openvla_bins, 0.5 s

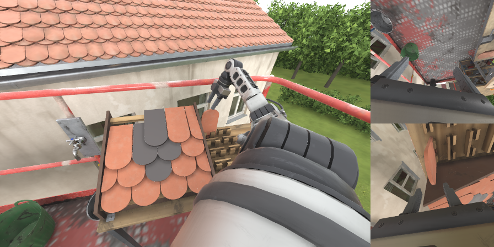R 145 -109 690, -36 71 61, 19 70 -69, 52. L -515 292 -70, -38 75 54, -27 47 -84, 110. Base. Head -53 37. Camera 591, 0 -80 -61

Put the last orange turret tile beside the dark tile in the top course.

130 130 136 101 121 134 122 128 128 128 128 128 128 255 128 128 128 128 128
